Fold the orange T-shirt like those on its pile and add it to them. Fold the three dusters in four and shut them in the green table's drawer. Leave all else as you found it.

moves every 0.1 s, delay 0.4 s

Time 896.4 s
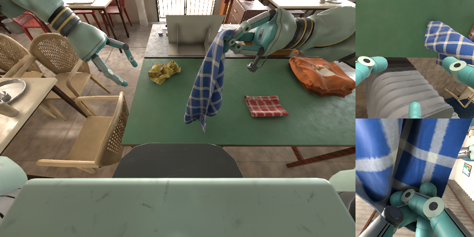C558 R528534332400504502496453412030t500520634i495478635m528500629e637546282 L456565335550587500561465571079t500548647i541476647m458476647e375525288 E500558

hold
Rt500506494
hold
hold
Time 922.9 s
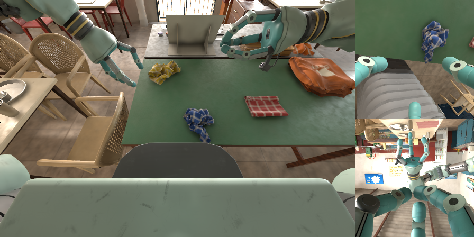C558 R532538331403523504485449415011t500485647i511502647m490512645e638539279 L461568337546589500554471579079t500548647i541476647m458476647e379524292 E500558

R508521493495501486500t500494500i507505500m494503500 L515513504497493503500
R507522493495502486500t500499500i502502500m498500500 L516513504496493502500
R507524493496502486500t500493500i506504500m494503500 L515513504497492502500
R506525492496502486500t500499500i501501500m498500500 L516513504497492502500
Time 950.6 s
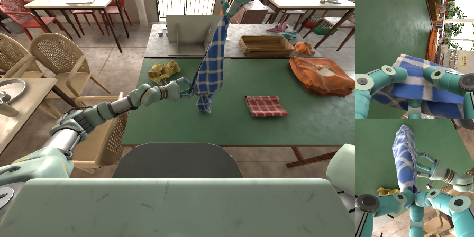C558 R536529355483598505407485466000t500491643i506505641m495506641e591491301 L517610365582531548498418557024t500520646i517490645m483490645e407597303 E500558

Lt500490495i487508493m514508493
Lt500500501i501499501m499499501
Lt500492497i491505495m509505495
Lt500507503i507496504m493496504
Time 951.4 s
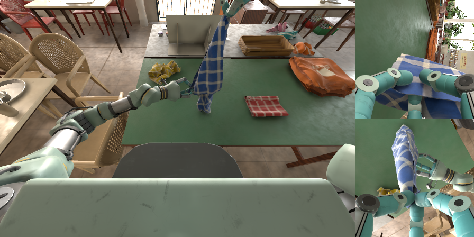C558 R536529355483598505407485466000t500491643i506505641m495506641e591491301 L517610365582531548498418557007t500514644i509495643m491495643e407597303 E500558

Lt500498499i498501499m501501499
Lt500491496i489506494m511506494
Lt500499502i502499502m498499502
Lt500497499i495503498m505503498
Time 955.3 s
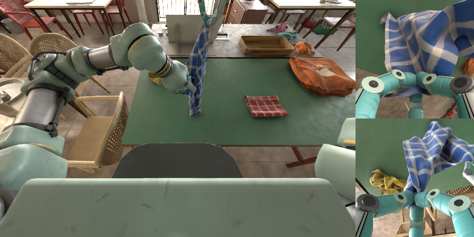C558 R526540371486598513422497437000t500491643i506505641m495506641e580496310 L513583336553581525511464593000t500509643i505498642m493498642e414556321 E500558

R490515512505491494500 L504477470492492514500
R490516512505491494500 L505477469492492515500
R490516512505491494500 L505477469492492515500
R490516511505491494500 L506477469492492515500
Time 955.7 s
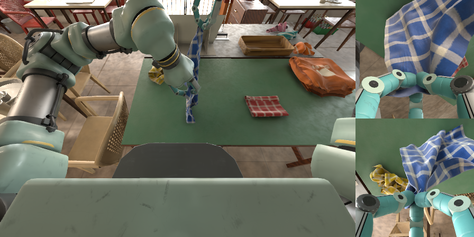C558 R523545376489598518430505429000t500491643i505505641m495506641e575499313 L513576326538591516507480598000t500509643i505498642m493498642e424541325 E500558

R490517511505491494500 L506476469493492515500
R490518511504491494500 L507476469493492514500m531513474
R490517511504491494500 L507477469493492514500
R491515509504493494500 L506481473493493512500i478515478
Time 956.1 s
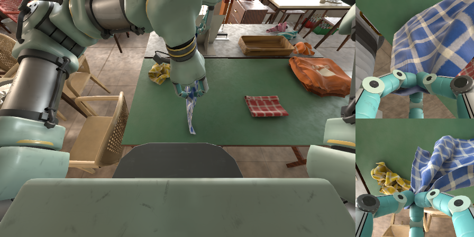C558 R520550380493597521437512423000t500491643i505505641m495506641e572501315 L514569318524597511502488599000t500509643i505499641m492499642e433531325 E500558

R493512507503494495500 L505484478495495509500
R495507504t500524484 L502490486497497506500
hold
hold
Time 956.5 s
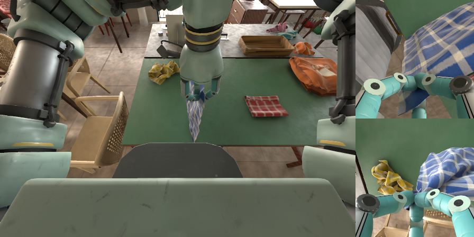C558 R517556384497597526446520418000t500491643i505505641m495506641e567504317 L516562308507600504494496600000t500507642i501497640m490502643e445519324 E500558

R500499499501500500500i475484478
hold
R500498499 L500499498
Rm524482477
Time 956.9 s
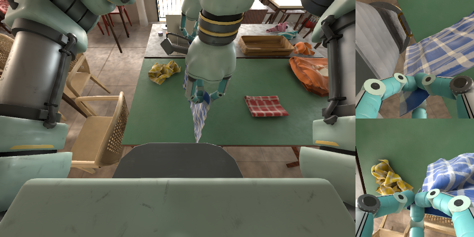C558 R515559386499596527451523416000t500492643i506505641m496507641e564505319 L516559304500600501490499600000t500507642i500497640m490502643e451514322 E500558

hold
hold
hold
hold
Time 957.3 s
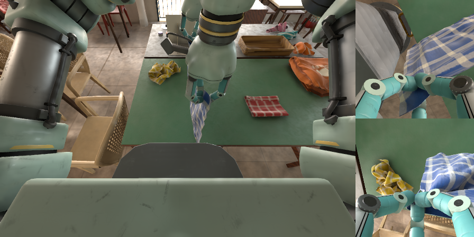C558 R516559386499596527451524416000t500492643i506505641m496507641e565505319 L516559304500600501490499599000t500507642i500497640m490502643e451514322 E500558

hold
hold
hold
hold
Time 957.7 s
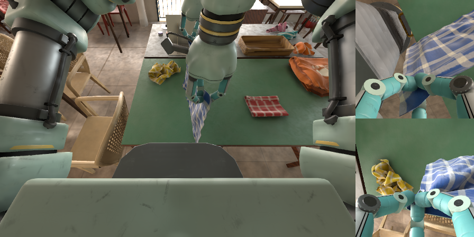C558 R515559386499596527451524416000t500492643i506505641m496507641e565505319 L517559304500600501490499599000t500507642i500497640m490502643e451514322 E500558

hold
hold
hold
hold
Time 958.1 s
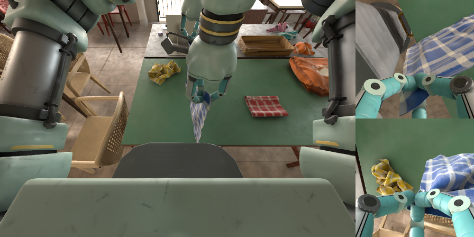C558 R515559386499596527451524416000t500492643i506505641m496507641e565505319 L517559304500600501490499600000t500507642i500497640m490502643e451514322 E500558

hold
hold
hold
hold
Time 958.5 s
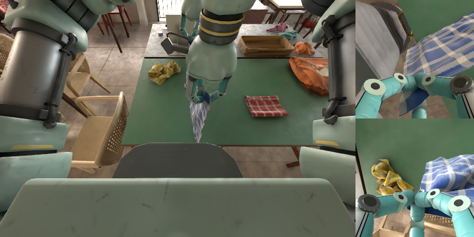C558 R515559386499596527451524416000t500492643i506505641m496507641e565505319 L517559304500600501490499600000t500507642i500497640m490502643e451514322 E500558

hold
hold
hold
hold
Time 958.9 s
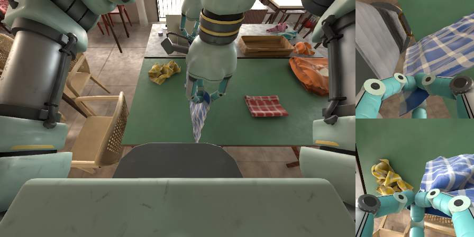C558 R515559386499596527451524416000t500492643i506505641m496507641e565505319 L517559304500600501490499600000t500507642i500497640m490502643e451514322 E500558

hold
hold
hold
hold
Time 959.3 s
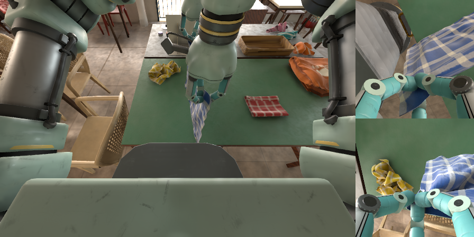C558 R515559386499596527451524416000t500492643i506505641m496507641e565505319 L517559304500600501490499600000t500507642i500497640m490502643e451514322 E500558

hold
R501504500 L500505498
R503510500 L502511499
R506519501 L505521500
R508526502 L507527501
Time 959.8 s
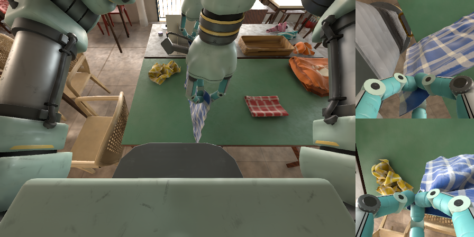C558 R515559386499596527451524416000t500492643i506505641m496507641e565505319 L517559304500600501490499600000t500507642i500497640m490502643e451514322 E500558

R509531501 L509532500
R510532501 L509533499
R511532500 L510533499
R512532499 L511533498
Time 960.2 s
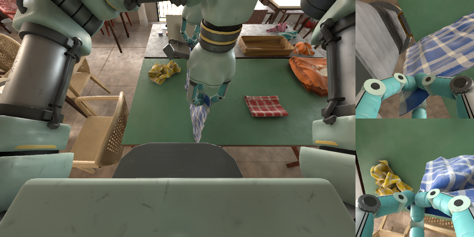C558 R516563386499596528451524416000t500492643i506505641m496507641e566507319 L518563304500600501490499599000t500507642i500497640m490502643e452516323 E500558

R513532499e511517505 L512533498
R514532499 L513533498
R514531499 L514533498
R514531499 L514533498
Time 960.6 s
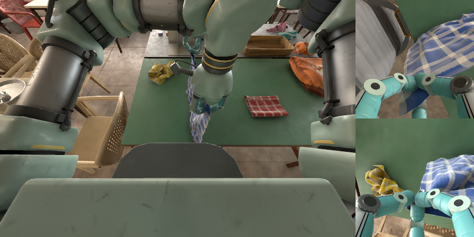C558 R519574387499596527451524416000t500492643i506505641m496507641e570512321 L521574305499600501490499599000t500507642i500497640m490502643e455523325 E500558

R515531499 L515532498
R516531499 L515532498
R516530500 L515531498
R516530499 L515532498
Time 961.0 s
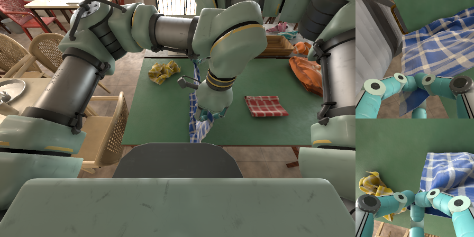C558 R524584387499596527451524416000t500492643i506505641m496507641e575517322 L525585305499600501490499599000t500507642i500497640m490502643e459531326 E500558

R516530500 L515531498
R516530499 L516531498
R517530500 L517531498
R518530499 L517531498
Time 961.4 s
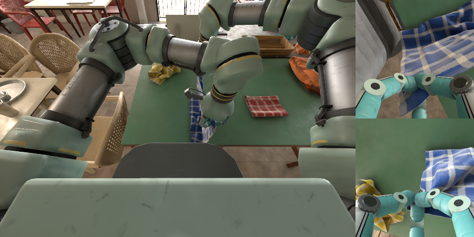C558 R529595387499596527451524416000t500492643i506505641m496507641e579523323 L530595305499600501490499600000t500507642i500497640m490502643e464538326 E500558

R518529500 L518530498
R518528499 L517529498
R515523499 L516525498
R513518499 L512520498
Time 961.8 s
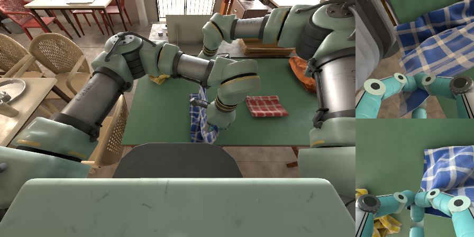C558 R534605387499596527451524416000t500492643i506505641m496507641e583529323 L535605305499600501490499599000t500507642i500497640m490502643e469545326 E500558

R508510499 L508512498
hold
hold
R499499500 L499500498
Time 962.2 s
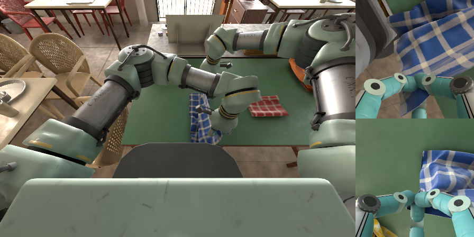C558 R540614387499596527451524416000t500492643i506505641m496507641e587534323 L541614305499600501490499599000t500507642i500497640m490502643e474551324 E500558

hold
hold
B500498500
B500491500
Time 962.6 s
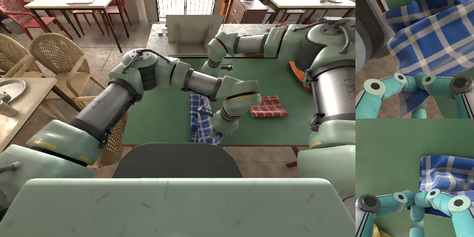C558 R541617387499596527451524416000t500492643i506505641m496507641e588536323 L542617305500600501490499599000t500507642i500497640m490502643e476553324 E500558

B500481500
B500470499
B500461499
B500454499
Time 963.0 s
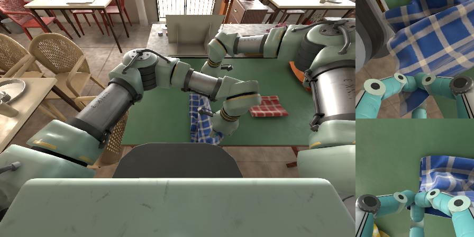C558 R541617387500596527451524416000t500492643i506505641m496507641e589537323 L543617305500600501490499599000t500507642i500497640m490502643e476553324 E500558

B500447499
B499442498
B499440499
B500439499
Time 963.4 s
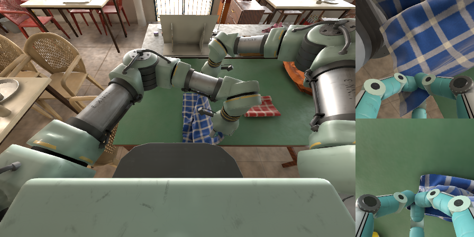C558 R542617387500596527451524416000t500492643i506505641m496507641e587537323 L543617305500600501490499599000t500507642i500497640m490502643e475553324 E500558

B500439498
B500441498
B500445499
B500451499
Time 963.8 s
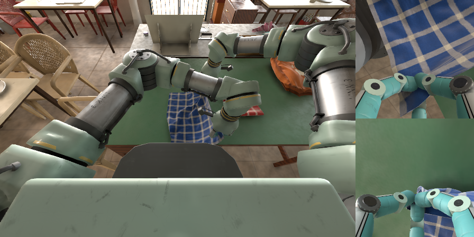C558 R541617387499596527451524416000t500492643i506505641m496507641e585537323 L543617305500600501490499599000t500507642i500497640m490502643e473553324 E500558

B500458499
B500467499
B500476499
B500486500
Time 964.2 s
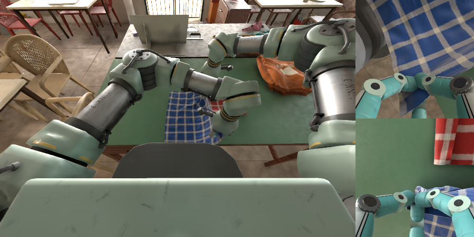C558 R541617387499596527451523416000t500492643i506505641m496507641e585537323 L542617305499600501490499599000t500507642i500497640m490502643e472553324 E500558

hold
hold
hold
hold
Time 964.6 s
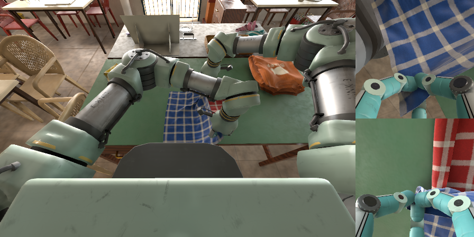C558 R540617387499596527451523416000t500492643i506505641m496507641e586536323 L542617305499600501490499600000t500507642i500497640m490502643e473553324 E500558

hold
R501499499 L501499499
L500499499500500500500
R498498499
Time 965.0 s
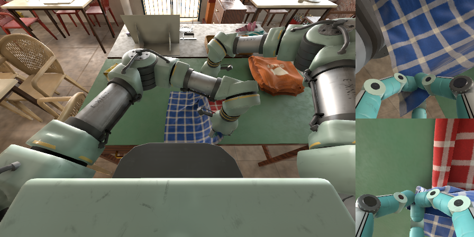C558 R541617387500596527451524416000t500492643i506505641m496507641e589536323 L542616305500600501490499599000t500507642i500497640m490502643e476553324 E500558

hold
L498499498
hold
hold
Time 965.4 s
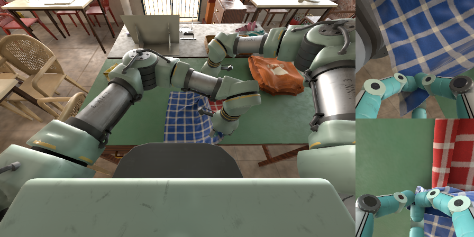C558 R541617387499596527451524416000t500492643i506505641m496507641e588537323 L542617305499600501490499599000t500507642i500497640m490502643e475553324 E500558

R496499499500500499500 L495499498500500499500
R492500499501500498500 L490499497500500498500
R486502499501500497500 L482499497500500496500
R481503498501500496500 L477499497499500494500
